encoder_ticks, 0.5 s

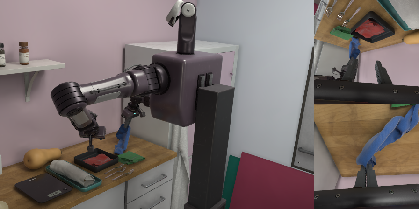R joints 20 9 2 79 -37 -75 32, 618 -257 1006, 36 -1 -93, -3 100 -2, 2. L joints 67 83 -109 128 -2 -5 60, 421 153 1099, 52 -63 -58, 77 64 1, 39. Torso joints 940. Base. Camera -739 1156 1708, 60 -75 -27, -77 -64 6
2279,2154,2071,2944,1632,1195,2411,2,2805,2995,804,3505,2021,1986,2731,39,940,0,0,2048

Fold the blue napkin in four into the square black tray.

2230,2193,2033,3046,1597,1220,2377,3,2799,2953,807,3472,2025,2004,2723,39,940,0,0,2048
